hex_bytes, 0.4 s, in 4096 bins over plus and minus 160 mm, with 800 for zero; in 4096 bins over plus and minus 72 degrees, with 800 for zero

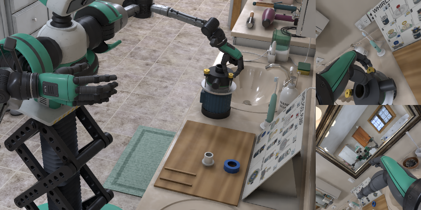R -127 492 964, 74 4 67, 67 -6 -74, 96, tips 15 -12 123, 21 106 124, 4 106 125, -13 107 122, -28 104 102. L 338 851 1703, 0 100 1, -99 0 13, 16, tips 19 -32 124, 24 -63 125, 6 -62 124, -10 -41 57, -22 -41 51. Base. Camera 1077, 2 51 86, 100 -4 0

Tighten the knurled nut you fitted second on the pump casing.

8008008008008008000008008008008008008008008008008008008008008008007FF8027F58068068E1FD97E18007F78008008008008008007F47F37F27FB7F37F2800800800
